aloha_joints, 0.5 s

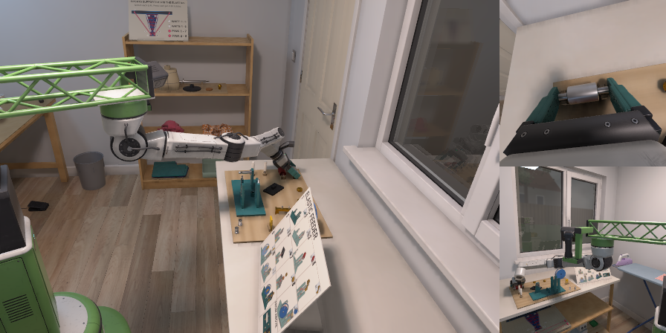R joints 12 76 -87 40 -143 58 69, 1107 63 833, 65 -29 -71, -41 -91 0, 88. Torso joints 378. Base. Camera 109 -1098 1659, 47 74 -47, 85 -52 3
[0.204, 1.329, -1.524, 0.701, -2.493, 1.015, 1.199, 0.93, 0.378, 0.000, 0.000, 0.000]

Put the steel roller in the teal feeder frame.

[0.348, 1.397, -1.536, 0.957, -2.433, 1.063, 1.130, 0.84, 0.378, 0.000, 0.000, 0.000]
